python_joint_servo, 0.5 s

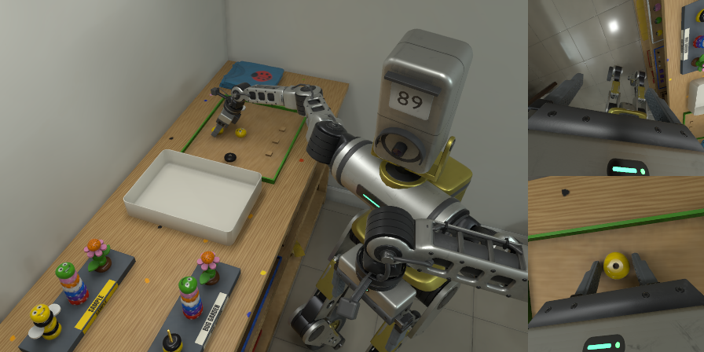R joints 110 129 -116 55 -82 47 -26, 27 -814 24, 31 -39 -86, -78 -62 0, 55. L joints 152 40 -119 101 136 -97 52, 358 186 400, 0 0 -100, 0 -100 0, 110. Torso joints 357. Base. Camera 720 382 1069, -44 -58 -69, -80 61 1
right.servo_j([1.924, 2.256, -2.026, 0.961, -1.426, 0.813, -0.448])
right.gripper.move(0.055)
left.servo_j([2.650, 0.698, -2.083, 1.763, 2.374, -1.699, 0.903])
left.gripper.move(0.110)
torso.move(0.357)
base.move(0.000, 0.000, 0.000)

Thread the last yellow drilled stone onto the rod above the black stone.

right.servo_j([1.925, 2.255, -2.027, 0.961, -1.426, 0.812, -0.448])
right.gripper.move(0.038)
